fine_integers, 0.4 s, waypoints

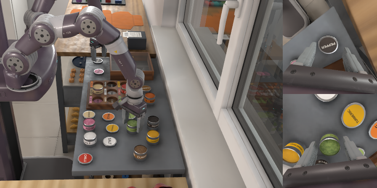R 489 -240 37, -1 1 -100, -70 71 1, 68. L 338 381 35, 0 0 -100, 70 71 0, 70. Base. Camera 376 -1296 893, 11 83 -55, 99 -9 6
48860,-23981,3740,11890,-29045,-134,6841,33836,38084,3485,11951,29034,13,7000,0,0,0

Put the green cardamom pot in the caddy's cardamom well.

48851,-23949,3954,11950,-28948,44,3813,33835,38058,3496,11951,29035,16,7000,44,22,4
